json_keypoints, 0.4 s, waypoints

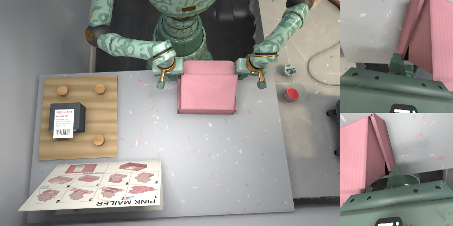R 423 -118 99, 5 15 -99, -19 -97 -16, 0. L 466 153 90, -3 -15 -99, -19 -97 15, 0. Base. Camera 820 -189 1086, -25 3 -97, 18 98 -1
{"right": {"points": [417.2, -136.5, 217.2, 424.7, -108.7, 100.3, 420.9, -128.1, 97.2]}, "left": {"points": [469.6, 171.2, 208.8, 463.6, 143.5, 91.8, 467.4, 162.9, 88.7]}, "base": [0.0, 0.0, 0.000]}

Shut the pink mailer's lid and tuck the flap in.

{"right": {"points": [476.2, -138.8, 274.9, 491.5, -103.7, 160.7, 488.0, -122.9, 156.1]}, "left": {"points": [470.3, 171.1, 208.1, 464.0, 143.4, 91.0, 467.9, 162.8, 88.0]}}
